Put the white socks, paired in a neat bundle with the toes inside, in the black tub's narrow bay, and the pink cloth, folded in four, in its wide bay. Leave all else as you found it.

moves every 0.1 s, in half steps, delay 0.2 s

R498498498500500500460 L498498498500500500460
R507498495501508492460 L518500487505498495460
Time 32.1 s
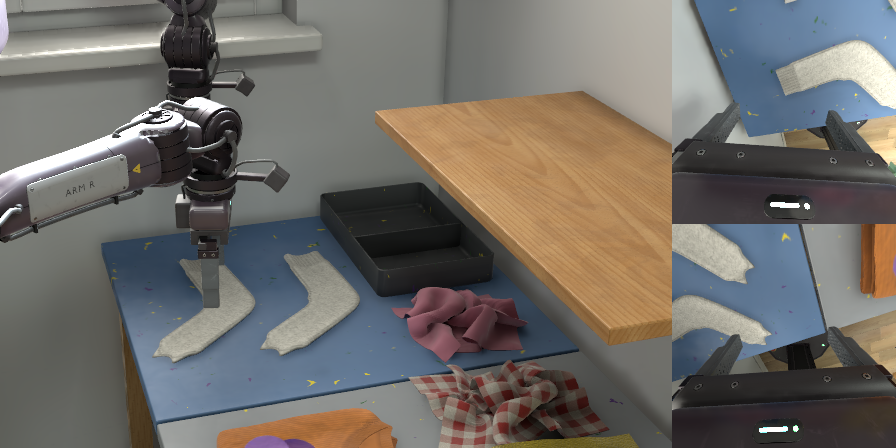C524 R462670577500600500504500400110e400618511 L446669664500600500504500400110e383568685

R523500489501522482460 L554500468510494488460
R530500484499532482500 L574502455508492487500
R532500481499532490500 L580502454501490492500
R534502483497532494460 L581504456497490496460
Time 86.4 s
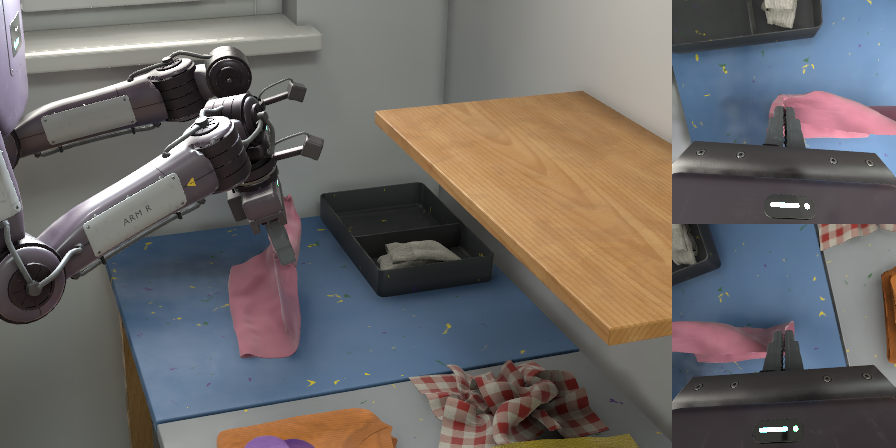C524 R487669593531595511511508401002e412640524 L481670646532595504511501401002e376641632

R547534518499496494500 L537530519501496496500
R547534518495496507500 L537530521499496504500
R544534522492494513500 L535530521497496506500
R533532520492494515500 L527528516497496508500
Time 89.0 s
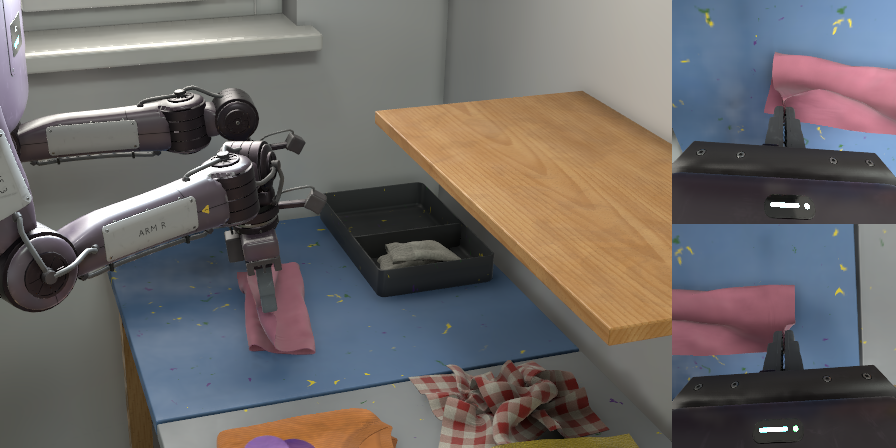C524 R481689597516599502516499401002e416639527 L472690650515599503516500401002e375641632

R538474511490502473500 L540474511502502488500
R540480509485504480500 L542480510501500494500
R539488507482504486500 L544486508502500498500
R542496508482504490500 L544494508
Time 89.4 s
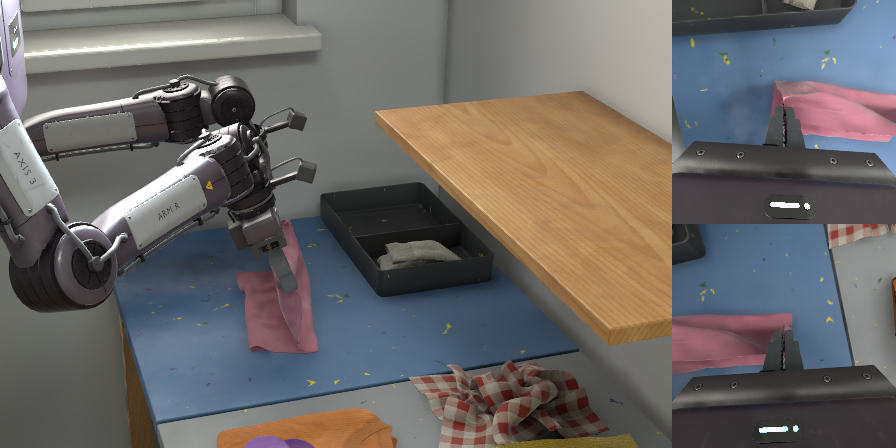C524 R488683599539592497513492401002e430634520 L480683652529595506515501401002e376641631

R541504506488504498500 L541504506498502502500
R539512505493504505500 L541512504499502506500
R537520503498504512500 L541518502499502508500
R537522503501502518500 L539524505499502508500
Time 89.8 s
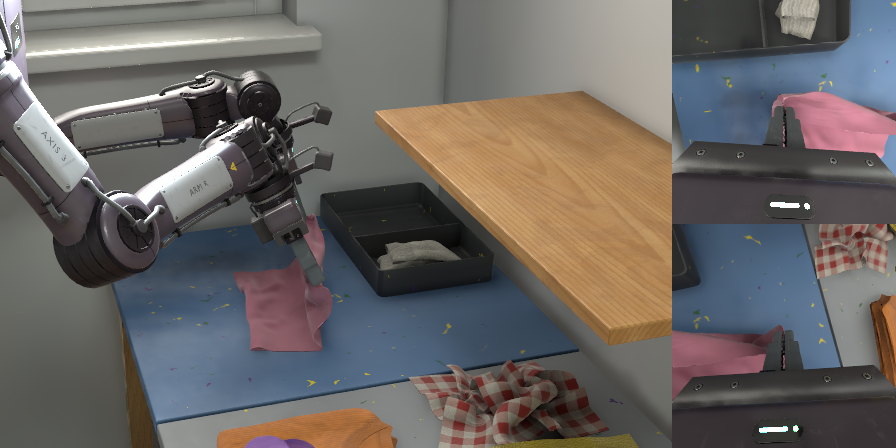C524 R498682601545588484509478403002e439629526 L491682654529595505514501401002e386641633

R535526503501502522500 L537528503497500510500
R531526504501504524500 L533526503498500512500
R516516502501502518500e518474542 L518514501
hold
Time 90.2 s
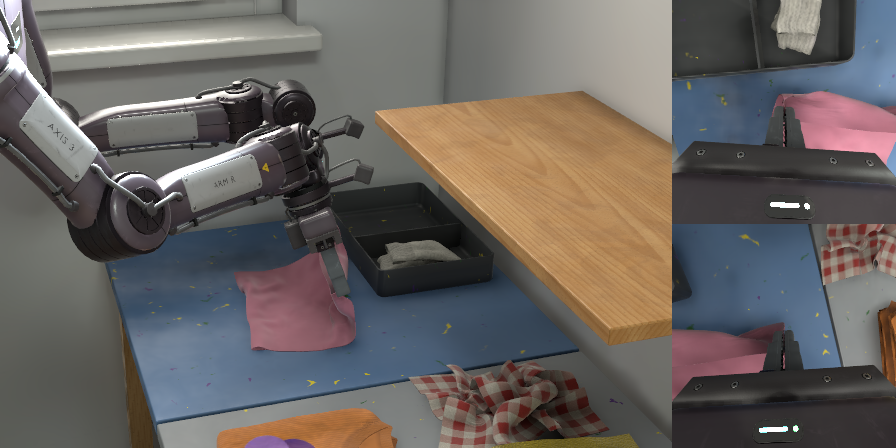C524 R507687601532593482509478403002e441626536 L500688655522597504513501401002e398639636

hold
hold
hold
R500500498
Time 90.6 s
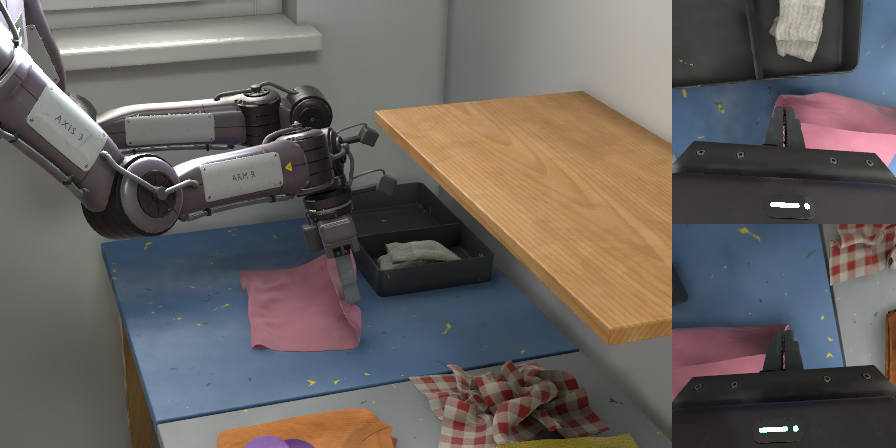C524 R509690602525595483510480403002e443623541 L502690656519598504513501401002e402638637

hold
R500500498 L500500498
hold
hold
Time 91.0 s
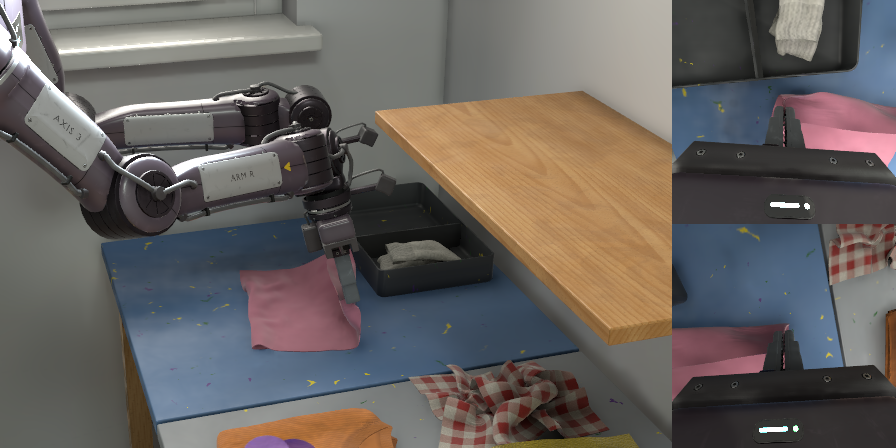C524 R509690602525595482510479403002e443623541 L502690656519598504513501401002e402638637

hold
R498498498
R484496498498500498500 L486498498500500502500
R461496495491500495500 L461496497499500504500
R443496494487502492500 L441494496499500506500
